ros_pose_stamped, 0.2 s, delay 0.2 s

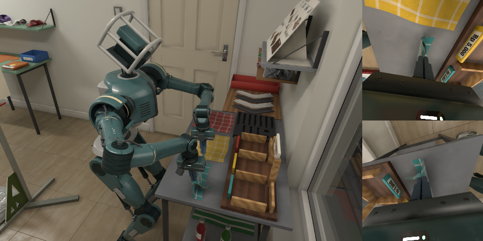R 406 -199 865, 14 15 -98, -99 1 -14, 2. L 404 -4 864, 12 -15 -98, 99 -1 12, 2. Base. Camera 560 -959 1629, -24 82 -52, 96 29 2
right_pose: {position: {x: 0.4065, y: -0.1993, z: 0.8653}, orientation: {x: -0.703, y: 0.704, z: 0.004, w: 0.102}}
right_gripper: {position: 0.0018}
left_pose: {position: {x: 0.4044, y: -0.0037, z: 0.8636}, orientation: {x: 0.709, y: 0.698, z: -0.010, w: 0.096}}
left_gripper: {position: 0.0018}
base: {forward: 0.0000, left: 0.0000, turn_left: 0.000}

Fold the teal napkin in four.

right_pose: {position: {x: 0.3835, y: -0.1993, z: 0.8445}, orientation: {x: -0.702, y: 0.699, z: -0.026, w: 0.134}}
right_gripper: {position: 0.0000}
left_pose: {position: {x: 0.3824, y: -0.0024, z: 0.8426}, orientation: {x: 0.709, y: 0.693, z: 0.021, w: 0.128}}
left_gripper: {position: 0.0000}
